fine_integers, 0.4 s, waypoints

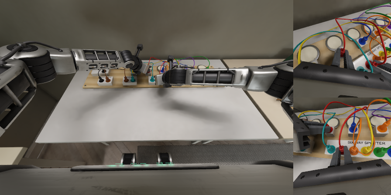R 529 -84 58, 69 19 -70, 26 -97 0, 12. L 613 -13 59, 54 -46 -70, -64 -77 0, 12. Base. Head -1 55. Camera 111 -1 464, 57 -1 -82, -1 -100 0
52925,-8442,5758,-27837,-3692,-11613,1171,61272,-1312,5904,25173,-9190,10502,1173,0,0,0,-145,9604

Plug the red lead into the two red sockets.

52870,-8545,5904,-27863,-3649,-11577,2171,61309,-1281,6028,25254,-9204,10401,2673,2,5,-3,-144,9603
